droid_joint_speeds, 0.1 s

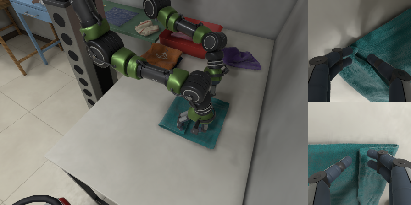R joints 5 14 80 7 -71 168, 556 -255 46, -28 1 -96, -95 -12 28, 28, tips 0 -23 145, 12 22 146, -12 22 146. L joints -24 19 72 17 -61 158, 557 -31 46, -15 1 -99, 71 -69 -11, 28, tips 0 23 146, 12 -22 147, -12 -22 147. Torso joints 709. Base. Camera 604 -670 659, -28 59 -76, 90 43 0

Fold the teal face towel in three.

[0.03, 0.03, 0.01, 0.05, 0.23, -0.03, 0.77, 0.000, 0.000, 0.000, 0.000, 0.000, 0.000, 0.000, 0.000, 0.000, 0.05, -0.07, 0.18, 0.13, 0.14, -0.39, 0.78, 0.000, 0.000, 0.000, 0.000, 0.000, 0.000, 0.000, 0.000, 0.000, 0.000, 0.000, 0.000, 0.00]
